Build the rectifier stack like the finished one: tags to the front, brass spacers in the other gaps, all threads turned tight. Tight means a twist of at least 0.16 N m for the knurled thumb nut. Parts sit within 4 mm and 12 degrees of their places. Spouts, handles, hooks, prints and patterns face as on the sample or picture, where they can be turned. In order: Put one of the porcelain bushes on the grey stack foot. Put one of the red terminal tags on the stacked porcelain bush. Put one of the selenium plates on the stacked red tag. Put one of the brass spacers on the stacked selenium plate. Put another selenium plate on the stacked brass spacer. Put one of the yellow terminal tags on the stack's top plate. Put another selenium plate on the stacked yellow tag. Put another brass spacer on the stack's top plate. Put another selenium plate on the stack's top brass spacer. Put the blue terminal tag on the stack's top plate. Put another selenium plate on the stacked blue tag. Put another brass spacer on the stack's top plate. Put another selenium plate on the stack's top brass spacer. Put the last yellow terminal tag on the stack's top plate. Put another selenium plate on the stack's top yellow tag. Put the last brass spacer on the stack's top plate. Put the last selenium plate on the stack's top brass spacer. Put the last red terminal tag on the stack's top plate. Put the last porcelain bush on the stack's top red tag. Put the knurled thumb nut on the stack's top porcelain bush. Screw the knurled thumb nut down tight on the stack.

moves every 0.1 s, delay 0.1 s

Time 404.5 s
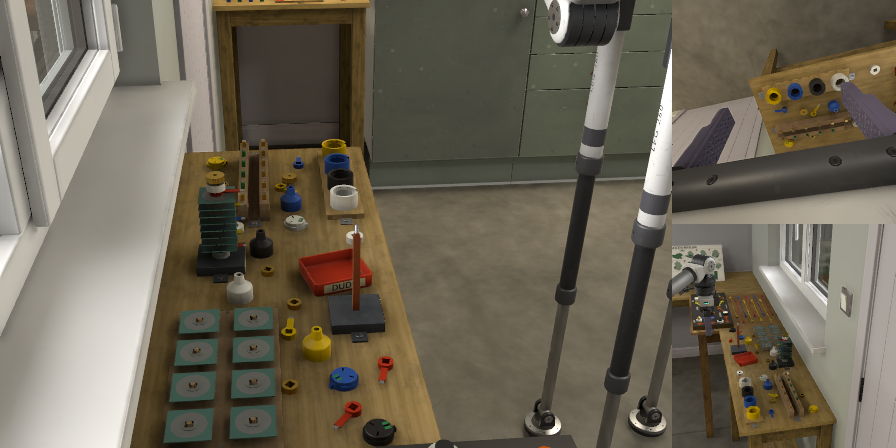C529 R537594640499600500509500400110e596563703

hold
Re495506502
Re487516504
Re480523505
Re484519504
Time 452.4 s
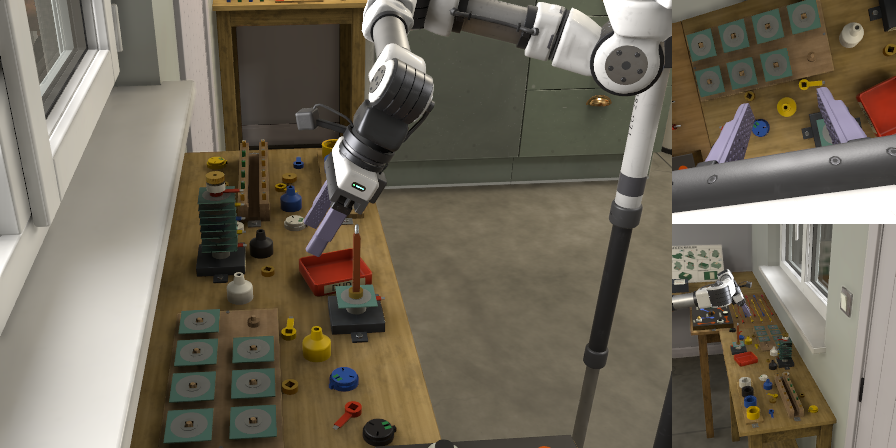C529 R488642489451587497493500600065e525584581

R473535492
R478542496
R481546498
R483546498
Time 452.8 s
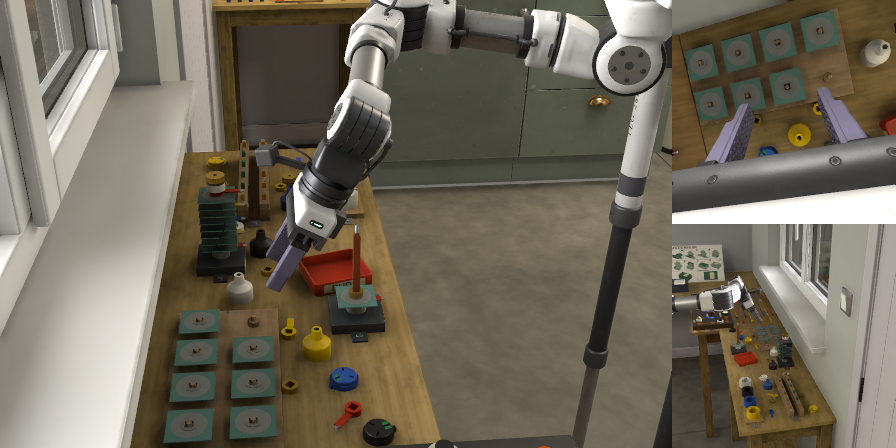C529 R476654485451587497493500600065e523592575

R484543498
R486538499
R489528500
R493518500
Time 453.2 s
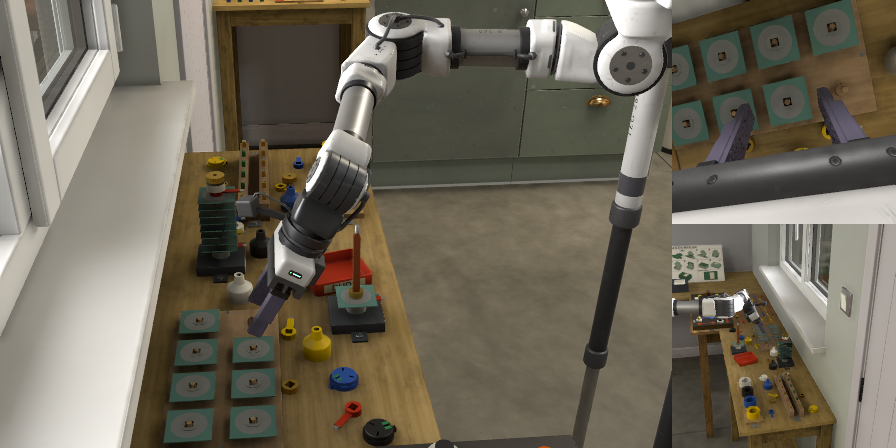C529 R470672484451587496493500600065e522602572

R497509500
hold
hold
hold
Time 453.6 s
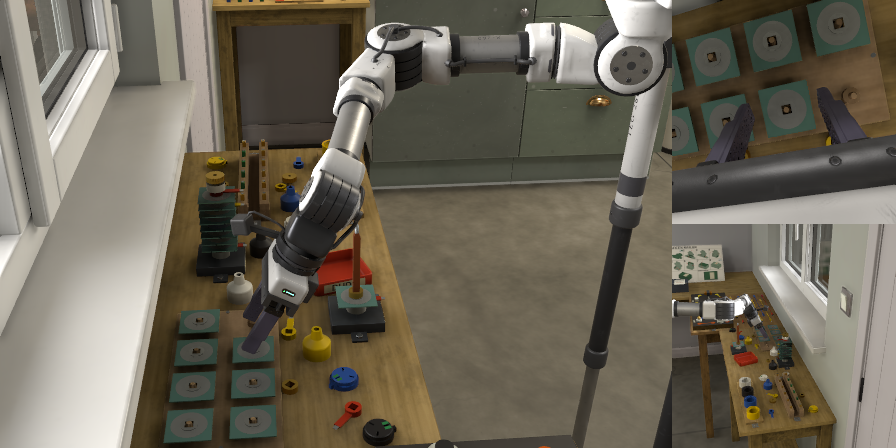C529 R468677484450587496492500600065e522605571

R499499500
R499500500
R500503500
R500507500
R500512500
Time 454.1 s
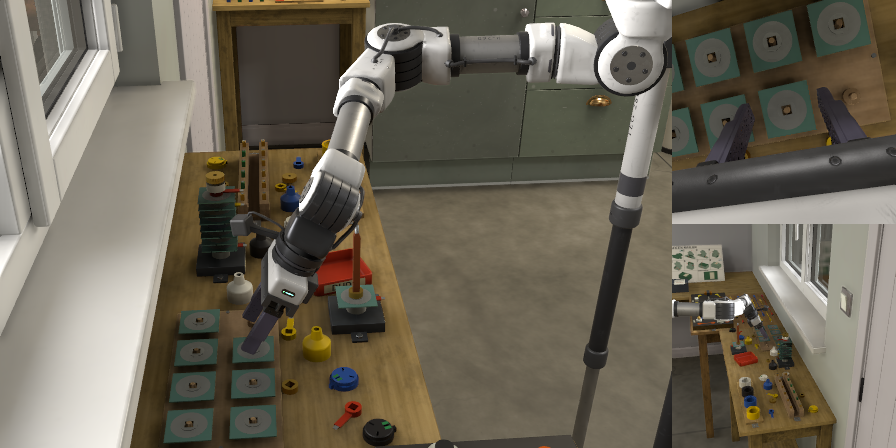C529 R468677484450587496492500600065e522605571

R500515500
R501514500
R501510500
hold
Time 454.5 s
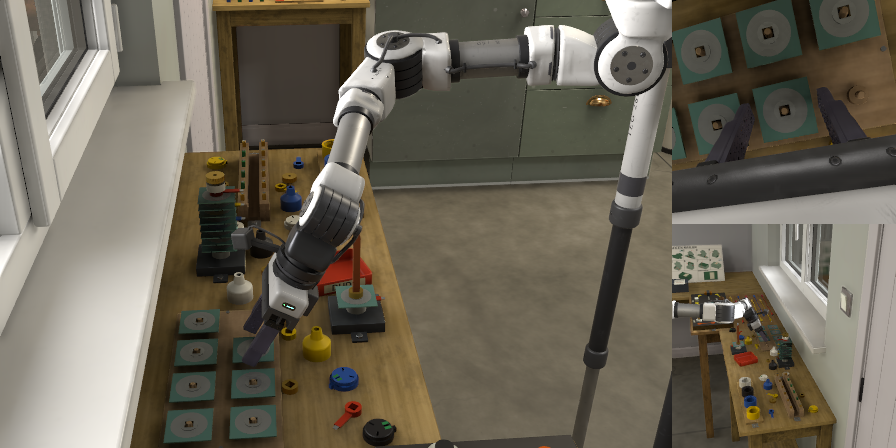C529 R468683484450587496493500600065e522608571

R500501499
hold
R500500500500500500484
hold
hold
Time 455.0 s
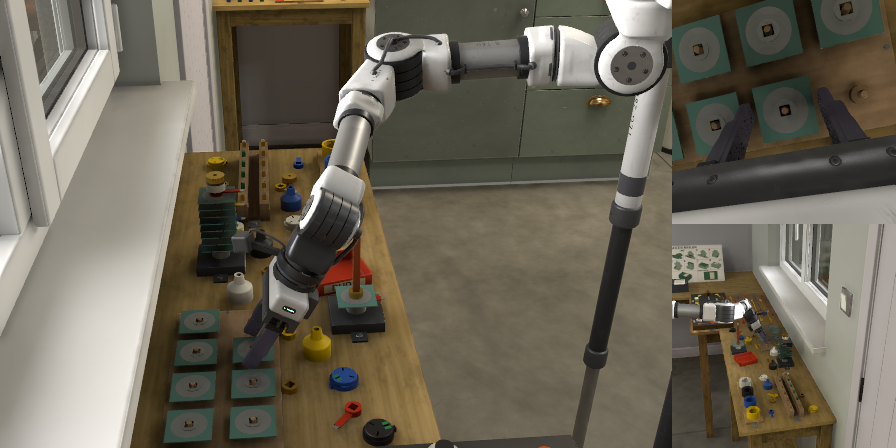C529 R468683484450587496493500600065e522608570

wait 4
R500500500500500500490
hold
hold
R500497500
R500493500
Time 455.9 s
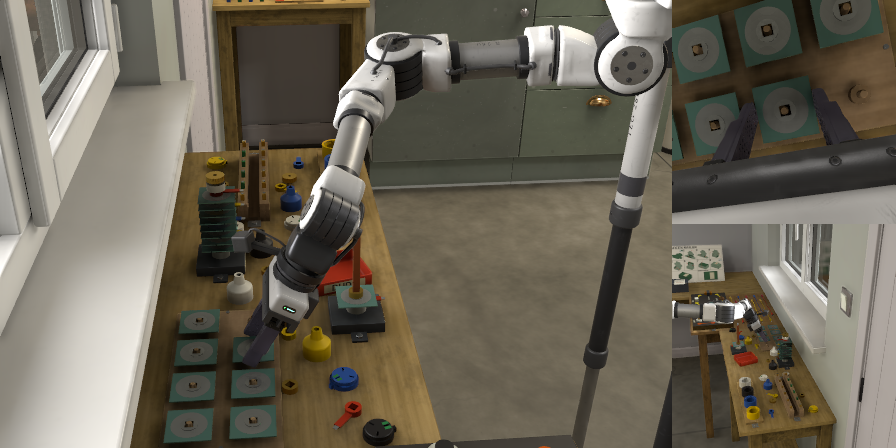C529 R468683484450587496493500600057e522608570

R503484501
R508476503
R515467508
R522461513
